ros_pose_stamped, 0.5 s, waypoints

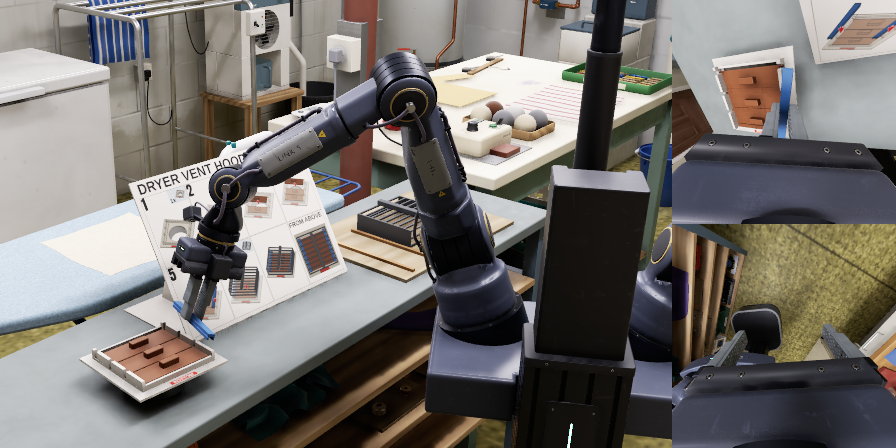R 431 -305 1115, 0 0 -100, 0 -100 0, 110. L -165 621 959, -24 27 -93, 64 -68 -36, 12. Base. Camera -1488 174 1690, 91 15 -38, 17 -99 2
right_pose: {position: {x: 0.4312, y: -0.3046, z: 1.1151}, orientation: {x: -1.000, y: 0.000, z: 0.001, w: 0.000}}
right_gripper: {position: 0.1100}
left_pose: {position: {x: -0.1650, y: 0.6215, z: 0.9594}, orientation: {x: -0.915, y: -0.360, z: 0.062, w: 0.170}}
left_gripper: {position: 0.0122}
base: {forward: 0.0000, left: 0.0000, turn_left: 0.000}

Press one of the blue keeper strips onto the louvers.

right_pose: {position: {x: 0.4307, y: -0.3043, z: 1.1152}, orientation: {x: -1.000, y: 0.000, z: 0.000, w: 0.000}}
left_pose: {position: {x: -0.2737, y: 0.7017, z: 0.9540}, orientation: {x: -0.868, y: -0.448, z: 0.097, w: 0.191}}
left_gripper: {position: 0.0000}
base: {forward: 0.0001, left: 0.0001, turn_left: -0.001}
